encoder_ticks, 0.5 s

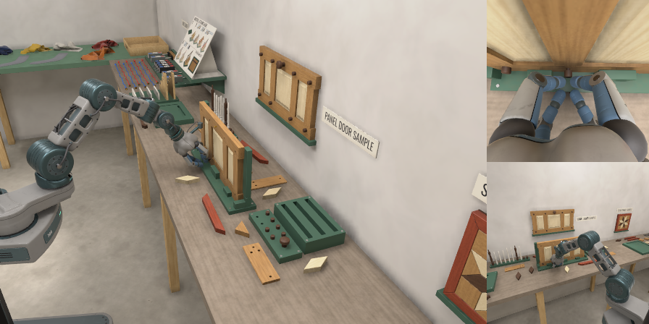R joints -44 3 42 88 14 17 151, 672 429 47, 55 16 -82, -35 -84 -40, 18, tips 0 -19 157, 19 0 157, 0 19 157, -19 0 157. Torso joints 594. Base. Camera 670 -1103 888, 10 87 -49, 99 -11 2
1553,2083,2523,3054,2211,2238,3763,18,0,-19,157,19,0,157,0,19,157,-19,0,157,594,0,0,2048

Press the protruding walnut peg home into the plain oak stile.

1557,2082,2552,3001,2214,2263,3762,1,0,-9,157,12,0,157,0,10,157,-11,0,157,594,0,0,2048
